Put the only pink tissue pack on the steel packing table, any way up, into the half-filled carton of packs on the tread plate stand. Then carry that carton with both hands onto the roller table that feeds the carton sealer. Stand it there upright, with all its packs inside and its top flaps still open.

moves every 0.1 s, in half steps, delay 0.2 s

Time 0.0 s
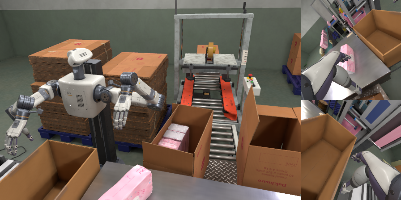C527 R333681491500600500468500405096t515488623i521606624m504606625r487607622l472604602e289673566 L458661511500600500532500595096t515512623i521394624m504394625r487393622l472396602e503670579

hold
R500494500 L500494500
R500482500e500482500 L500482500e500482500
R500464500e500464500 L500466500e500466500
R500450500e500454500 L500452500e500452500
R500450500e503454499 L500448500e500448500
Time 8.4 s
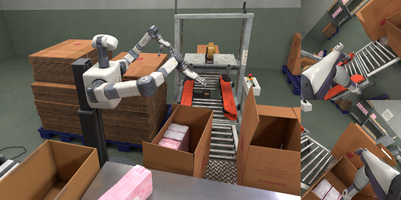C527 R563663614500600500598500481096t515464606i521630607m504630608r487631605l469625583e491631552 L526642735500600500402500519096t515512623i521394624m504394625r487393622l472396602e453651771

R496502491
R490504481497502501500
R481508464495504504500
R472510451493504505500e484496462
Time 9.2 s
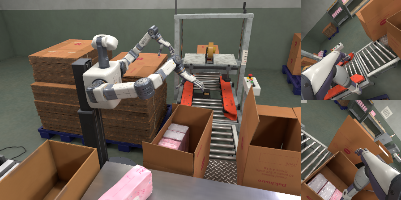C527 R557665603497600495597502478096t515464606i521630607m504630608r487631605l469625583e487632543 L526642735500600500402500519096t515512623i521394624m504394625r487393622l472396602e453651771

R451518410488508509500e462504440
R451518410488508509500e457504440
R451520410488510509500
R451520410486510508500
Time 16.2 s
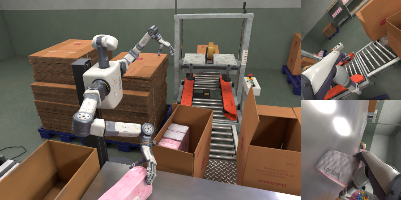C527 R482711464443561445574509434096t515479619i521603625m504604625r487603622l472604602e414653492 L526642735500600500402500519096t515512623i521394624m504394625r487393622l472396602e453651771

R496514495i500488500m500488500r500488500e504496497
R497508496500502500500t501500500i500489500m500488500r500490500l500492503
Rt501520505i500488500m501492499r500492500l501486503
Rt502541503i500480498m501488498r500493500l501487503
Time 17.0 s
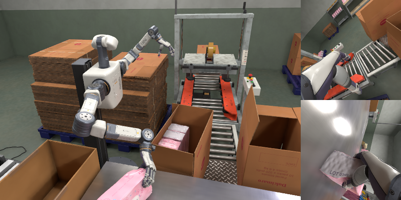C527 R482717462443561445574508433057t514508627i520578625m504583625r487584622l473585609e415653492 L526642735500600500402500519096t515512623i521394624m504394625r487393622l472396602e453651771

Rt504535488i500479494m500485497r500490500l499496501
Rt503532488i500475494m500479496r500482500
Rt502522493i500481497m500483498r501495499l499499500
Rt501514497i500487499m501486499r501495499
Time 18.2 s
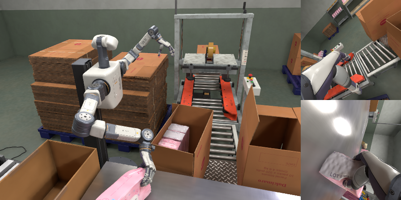C527 R481717462443561445574509433048t515507624i520568626m504572627r488576622l472582609e414653492 L526642735500600500402500519096t515512623i521394624m504394625r487393622l472396602e453651771

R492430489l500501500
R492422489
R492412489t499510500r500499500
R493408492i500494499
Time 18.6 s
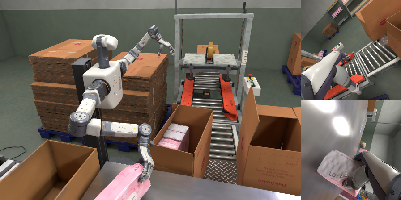C527 R479706460443561445574509433048t516506624i521569627m504570627r487577622l472582609e409652492 L526642735500600500402500519096t515512623i521394624m504394625r487393622l472396602e453651771

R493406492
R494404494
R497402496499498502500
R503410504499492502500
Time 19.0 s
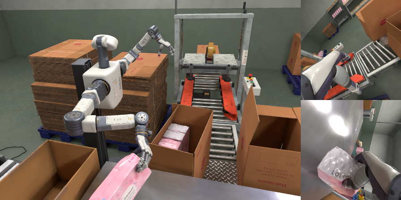C527 R478687458443562445574509433048t516506624i521569627m504570627r487577622l472583609e405651492 L526642735500600500402500519096t515512623i521394624m504394625r487393622l472396602e453651771

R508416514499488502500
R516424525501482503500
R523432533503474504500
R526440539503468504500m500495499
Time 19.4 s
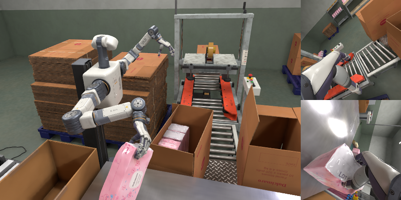C527 R478668458446562443577509437049t518505624i521569627m504569627r487576622l472583609e405649493 L526642735500600500402500519096t515512623i521394624m504394625r487393622l472396602e453651771

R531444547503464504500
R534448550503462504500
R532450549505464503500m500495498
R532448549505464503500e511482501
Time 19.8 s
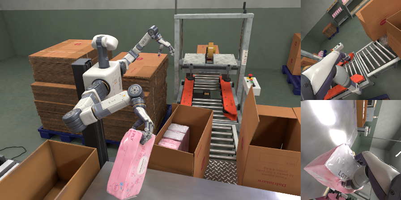C527 R484655466459563434589512456049t518505625i521570627m504569627r487576622l472583609e407647492 L526642735500600500402500519096t515512623i521394624m504394625r487393622l472396602e453651771

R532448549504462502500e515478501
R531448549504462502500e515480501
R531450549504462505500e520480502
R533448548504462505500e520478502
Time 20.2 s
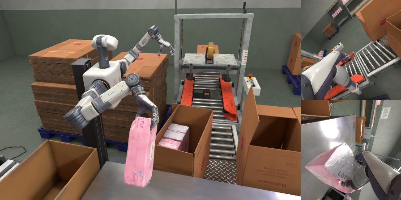C527 R492645476478565427598514483049t518505624i521570627m504569627r487576622l472583609e409644493 L526642735500600500402500519096t515512623i521394624m504394625r487393622l472396602e453651771

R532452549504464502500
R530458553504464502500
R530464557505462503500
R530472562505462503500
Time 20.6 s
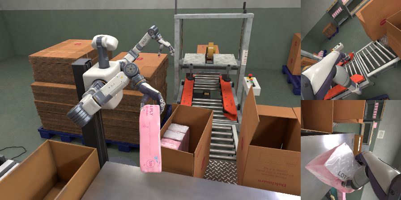C527 R499634486497567426598517511049t517505625i521570627m504569627r487576622l472583609e414639493 L526642735500600500402500519096t515512623i521394624m504394625r487393622l472396602e453651771

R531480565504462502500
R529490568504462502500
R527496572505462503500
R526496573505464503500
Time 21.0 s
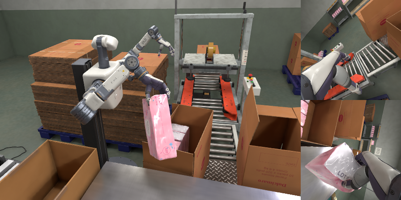C527 R507629499517570430590518539050t517505624i521570627m504569627r487576622l472583609e419636494 L526642735500600500402500519096t515512623i521394624m504394625r487393622l472396602e453651771

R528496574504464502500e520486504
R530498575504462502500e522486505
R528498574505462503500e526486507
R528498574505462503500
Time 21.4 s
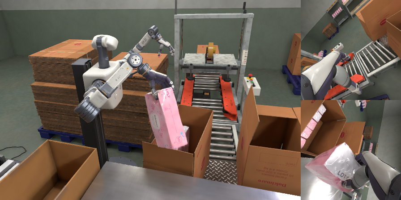C527 R514628515533572440575518563050t517505624i521570627m504570627r487576622l472583609e423633495 L526642735500600500402500519096t515512623i521394624m504394625r487393622l472396602e453651771

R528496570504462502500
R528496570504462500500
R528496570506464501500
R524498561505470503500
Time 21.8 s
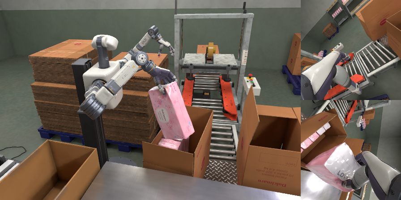C527 R520628532547575454554517583050t517505624i521570627m504570627r487576622l472583609e430631497 L526642735500600500402500519096t515512623i521394624m504394625r487393622l472396602e453651771

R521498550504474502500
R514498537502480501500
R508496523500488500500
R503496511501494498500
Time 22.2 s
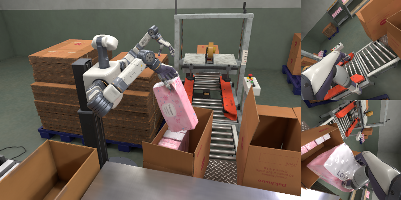C527 R526628546555578469533514593050t517505624i521570627m504570627r487576622l472583609e438629499 L526642735500600500402500519096t515512623i521394624m504394625r487393622l472396602e453651771

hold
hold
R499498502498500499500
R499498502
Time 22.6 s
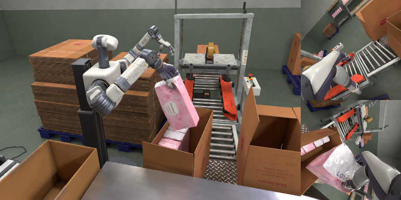C527 R528628549557578473527513595050t517505624i521570627m504570627r487576622l472583609e440629500 L526642735500600500402500519096t515512623i521394624m504394625r487393622l472396602e453651771

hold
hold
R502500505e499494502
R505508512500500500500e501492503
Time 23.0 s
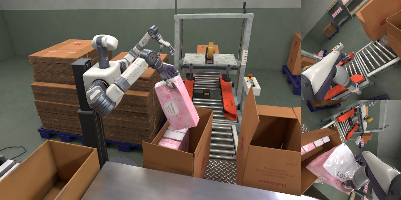C527 R528628549557578473527514595050t517505624i521570627m504570627r487576622l472583609e440629500 L526642735500600500402500519096t515512623i521394624m504394625r487393622l472396602e453651771

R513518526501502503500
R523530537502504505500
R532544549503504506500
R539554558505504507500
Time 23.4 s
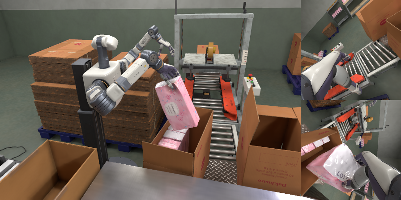C527 R529631551556578473528513595050t516505624i521570627m504570627r487576622l472583609e441628501 L526642735500600500402500519096t515512623i521394624m504394625r487393622l472396602e453651771

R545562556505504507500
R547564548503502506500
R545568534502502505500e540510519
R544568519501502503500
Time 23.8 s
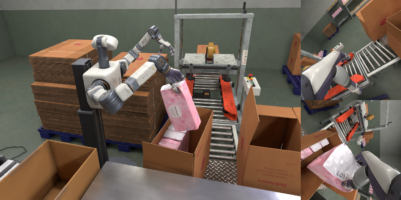C527 R537642563550582474530512595050t516505624i521570627m504570627r487576622l472583609e450629505 L526642735500600500402500519096t515512623i521394624m504394625r487393622l472396602e453651771

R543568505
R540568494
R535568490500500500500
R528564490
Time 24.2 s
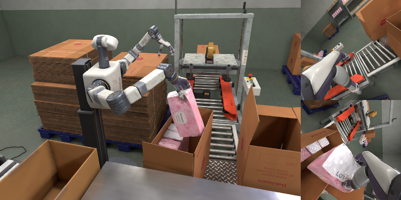C527 R547658568547584474531512594050t516505624i521570627m504570627r487576622l472583609e458633508 L526642735500600500402500519096t515512623i521394624m504394625r487393622l472396602e453651771

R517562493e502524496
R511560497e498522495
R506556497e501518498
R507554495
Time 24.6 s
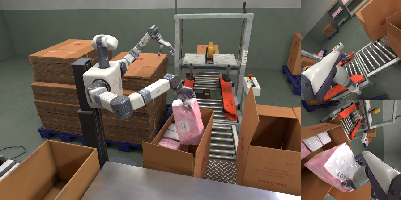C527 R553672566547584474531512594050t516505624i521570627m504570627r487576622l472583609e460640508 L526642735500600500402500519096t515512623i521394624m504394625r487393622l472396602e453651771

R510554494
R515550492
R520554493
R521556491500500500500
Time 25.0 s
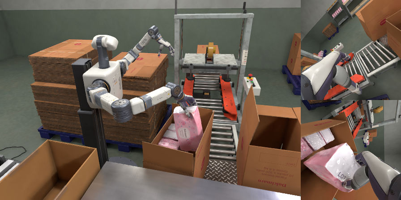C527 R555685565547584474531512594050t516505624i521570627m504570627r487576622l472583609e461645508 L526642735500600500402500519096t515512623i521394624m504394625r487393622l472396602e453651771

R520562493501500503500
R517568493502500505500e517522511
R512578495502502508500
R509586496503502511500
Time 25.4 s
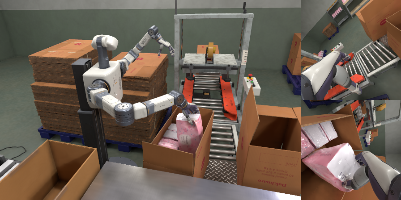C527 R560698563546585474531512594051t516505624i521571627m504570627r487576622l472583609e463651509 L526642735500600500402500519096t515512623i521394624m504394625r487393622l472396602e453651771

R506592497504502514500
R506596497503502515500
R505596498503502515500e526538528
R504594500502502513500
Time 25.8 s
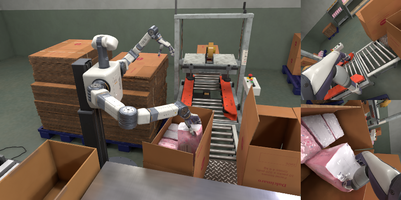C527 R562717562537590476531512594051t516505624i521571627m504569627r487576622l472583609e467658513 L526642735500600500402500519096t515512623i521394624m504394625r487393622l472396602e453651771

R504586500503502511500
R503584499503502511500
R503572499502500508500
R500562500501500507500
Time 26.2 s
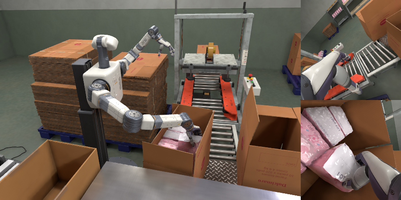C527 R562738562527594478531513594050t516505624i521571627m504569627r487576622l472583609e472668519 L526642735500600500402500519096t515512623i521394624m504394625r487393622l472396602e453651771

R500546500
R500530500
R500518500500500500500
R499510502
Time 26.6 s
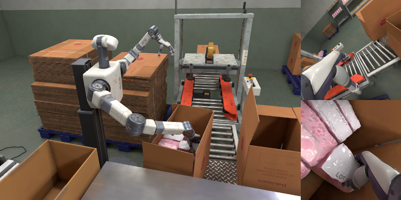C527 R563752562522595479530513594050t515505624i521571627m504569627r487576622l472583609e474676525 L526642735500600500402500519096t515512623i521394624m504394625r487393622l472396602e453651771

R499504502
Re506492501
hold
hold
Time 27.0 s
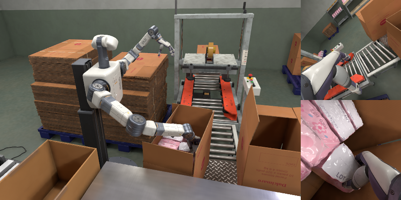C527 R563755562522595480530513594050t515505624i520570627m504569627r487576622l472583609e474678526 L526642735500600500402500519096t515512623i521394624m504394625r487393622l472396602e453651771

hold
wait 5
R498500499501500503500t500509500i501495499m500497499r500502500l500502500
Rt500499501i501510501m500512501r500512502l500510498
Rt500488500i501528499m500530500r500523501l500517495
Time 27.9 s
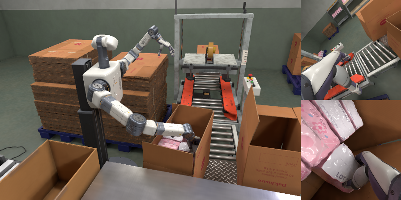C527 R563755562522595479530513594050t515505624i520570627m504569627r487576622l472583609e475677526 L526642735500600500402500519096t515512623i521394624m504394625r487393622l472396602e453651771

Rt500484499i500530498m500533498r500525500l500519493
Rt501486498i500528495m500526497r500520498
Rt501490497i500514496m500512498r500510498
Ri500504498
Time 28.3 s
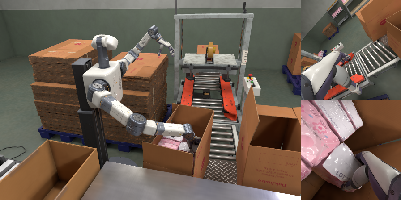C527 R563755562521596480530513594086t515494624i521595627m504595627r487597623l472599605e475677526 L526642735500600500402500519096t515512623i521394624m504394625r487393622l472396602e453651771

Rt500499500
Rt500502501
Rt500503501i500502499
Rt500503501
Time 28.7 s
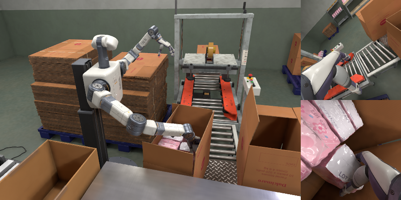C527 R563755562521596480530513594096t515484622i521604625m504607625r487607621l472605602e475677526 L526642735500600500402500519096t515512623i521394624m504394625r487393622l472396602e453651771

hold
R500498500
Ri500505498
Ri500506498
Ri500507498
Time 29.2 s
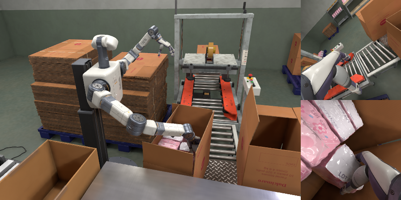C527 R563755562521596480530513594096t515487623i521602625m504607625r487607621l472605602e475677526 L526642735500600500402500519096t515512623i521394624m504394625r487393622l472396602e453651771

R500498500i500505498
R500496500i500501500
R499490502
R497480501
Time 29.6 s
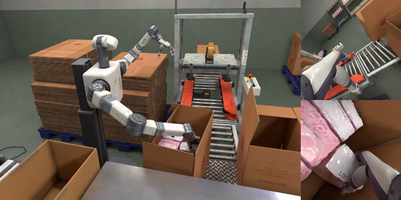C527 R563755562521596480530513594096t515488623i521607624m504607625r487607621l472605602e475677526 L526642735500600500402500519096t515512623i521394624m504394625r487393622l472396602e453651771

R495466502
R492450502
R487436500
R480422498t500499500
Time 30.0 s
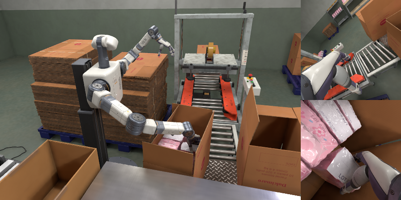C527 R562750562521596480530513594096t515488623i521607624m504607625r487607621l472605602e474675524 L526642735500600500402500519096t515512623i521394624m504394625r487393622l472396602e453651771

R474414493e477448463
R467408489
R459406487
R454406484
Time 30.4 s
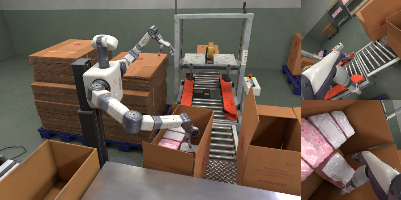C527 R558734562521596480530514594096t515487623i521607624m504607625r487607621l472605602e471666517 L526642735500600500402500519096t515512623i521394624m504394625r487393622l472396602e453651771

R453404481
R453408481e456456467 Le499500502
R458416484e461460472
R465428485e468470480
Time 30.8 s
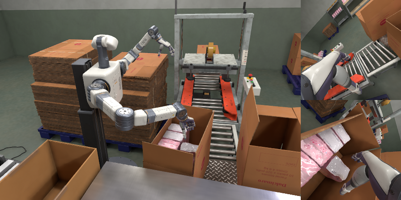C527 R549714558521596480530513594096t515487623i521607624m504607625r487607621l472605602e462656508 L526642735500600500402500519096t515512623i521394624m504394625r487393622l472396602e453651771

R474446488e474476486
R483464493e484486491
R490480497
R496492498
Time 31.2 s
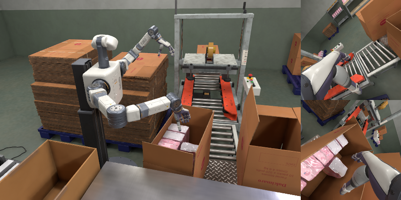C527 R541698555521596480530513594096t515487623i521607624m504607625r487607621l472605602e454649503 L526642735500600500402500519096t515512623i521394624m504394625r487393622l472396602e453651771

hold
hold
hold
hold
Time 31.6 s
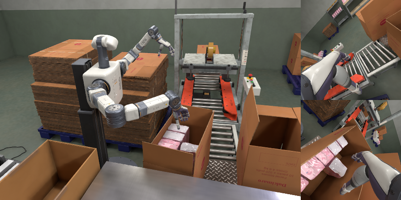C527 R539696554521596480530513594096t515487623i521607624m504607625r487607621l472605602e453648503 L526642735500600500402500519096t515512623i521394624m504394625r487393622l472396602e453651771

R502500501
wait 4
L503502499498500499500
L507506495496500498500
L514510492495498497500
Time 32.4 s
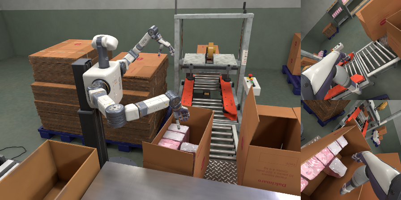C527 R540696554521596480530513594096t515487623i521607624m504607625r487607621l472605602e453648503 L526642735500600500402500519096t515512623i521394624m504394625r487393622l472396602e453651771

L520512488494498494500
L525514484490498493500
L530518478487498491500
L535522473483496489500e509530496
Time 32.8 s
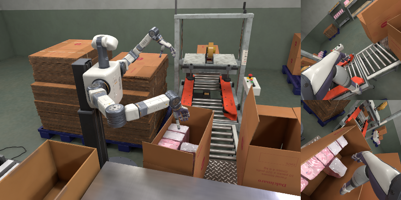C527 R540696554521596480530513594096t515487623i521607624m504607625r487607621l472605602e453648503 L530644733503600496402504518096t515512623i521394624m504394625r487393622l472396602e453653771

L540524469482496488500e512538495
L543524462480498487500e515536492
L546526452475500487500
L547526443472500485500
